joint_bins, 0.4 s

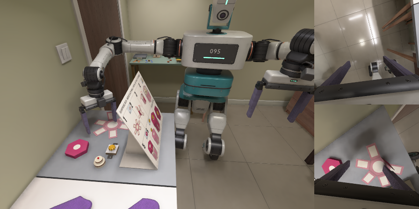R joints 107 74 -116 87 -88 78 -45, 459 -504 31, 6 -4 -100, -84 53 -7, 128. L joints 109 46 -93 107 106 -97 61, 427 198 172, 0 0 -100, 0 -100 0, 128. Torso joints 193. Base. Camera 943 -115 512, -82 -19 -55, -22 98 -1

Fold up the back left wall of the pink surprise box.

125 117 124 108 143 132 116 255 128 128 128 128 128 128 128 255 128 128 128 128
